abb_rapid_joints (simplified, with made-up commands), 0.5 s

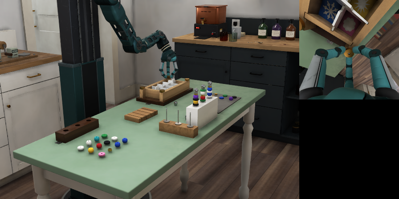R joints -93 31 68 -40 -95 -98, 124 476 82, 0 0 -100, -100 -10 0, 21, tips 0 -20 151, 16 9 151, -16 9 151. Torso joints 762. Base. Camera 1353 -1413 644, -56 77 -30, 81 58 -2
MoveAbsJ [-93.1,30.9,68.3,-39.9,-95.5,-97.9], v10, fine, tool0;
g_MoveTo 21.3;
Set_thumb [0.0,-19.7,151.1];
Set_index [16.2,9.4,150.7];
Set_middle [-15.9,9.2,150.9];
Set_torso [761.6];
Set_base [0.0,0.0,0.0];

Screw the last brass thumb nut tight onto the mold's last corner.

MoveAbsJ [-93.0,29.5,71.0,-39.1,-92.2,-104.2], v30, fine, tool0;
g_MoveTo 22.9;
Set_thumb [0.0,-20.7,151.1];
Set_index [17.2,9.4,150.7];
Set_middle [-16.9,9.2,150.9];
